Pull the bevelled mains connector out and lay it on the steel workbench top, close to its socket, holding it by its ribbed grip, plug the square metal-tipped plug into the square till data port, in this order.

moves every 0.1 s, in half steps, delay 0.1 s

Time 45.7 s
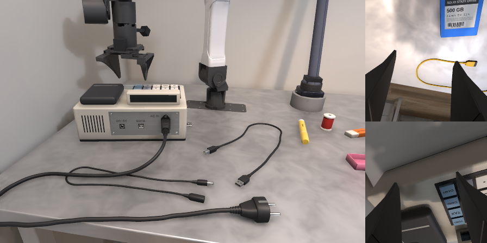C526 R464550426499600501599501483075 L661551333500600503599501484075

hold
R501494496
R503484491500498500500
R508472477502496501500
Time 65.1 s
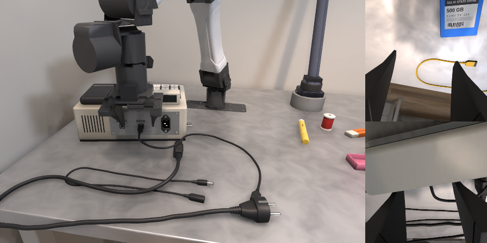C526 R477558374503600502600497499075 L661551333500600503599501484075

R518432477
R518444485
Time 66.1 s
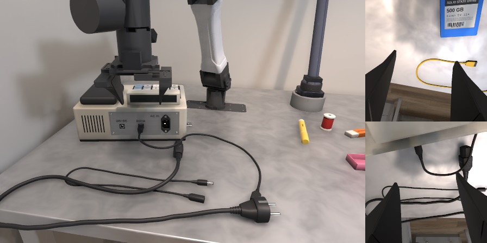C526 R480548371503600502600497500075 L661551333500600503599501484075

hold
hold
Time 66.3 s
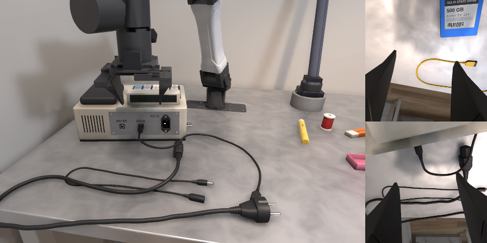C526 R480548371503600502600497500075 L661551333500600503599501484075

hold
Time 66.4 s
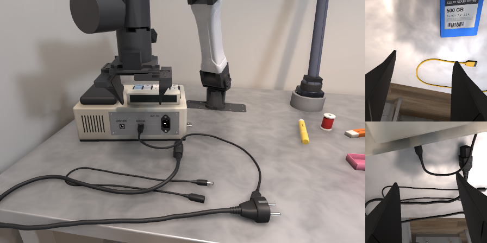C526 R480548371503600502600497500075 L661551333500600503599501484075

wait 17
R504500499
done
